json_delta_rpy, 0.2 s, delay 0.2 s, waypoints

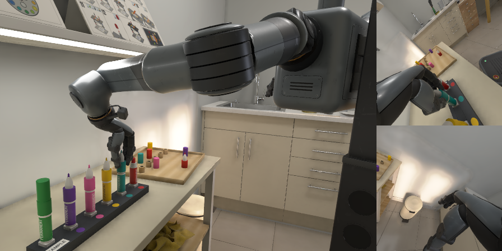R 379 -424 282, 0 -1 -100, 100 -1 0, 96, tips 17 -13 122, 29 106 123, 6 107 125, -18 107 121. L 393 438 118, 0 1 -100, -42 91 0, 16, tips 17 -30 123, 25 -63 124, 6 -63 124, -13 -42 57. Base. Camera -230 814 358, 69 -70 -18, -71 -71 4

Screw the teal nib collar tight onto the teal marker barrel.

{"right": {"position": {"x": 0.6, "y": -0.9, "z": -0.3}, "rotation": {"roll": 0.4, "pitch": 0.1, "yaw": 0.5}}, "left": {"position": {"x": 0.4, "y": 0.0, "z": 0.4}, "rotation": {"roll": -0.5, "pitch": 0.2, "yaw": -23.0}, "grip": 0.02, "thumb": {"thumb_x": 2.1, "thumb_y": -15.4, "thumb_z": -4.6}, "index": {"index_x": -1.0, "index_y": 8.5, "index_z": -2.6}, "middle": {"middle_x": 0.0, "middle_y": 5.2, "middle_z": -2.1}, "ring": {"ring_x": 0.2, "ring_y": 0.7, "ring_z": 0.4}}, "base": {"forward": 0.2, "left": 0.5, "turn_left": 0.0}}
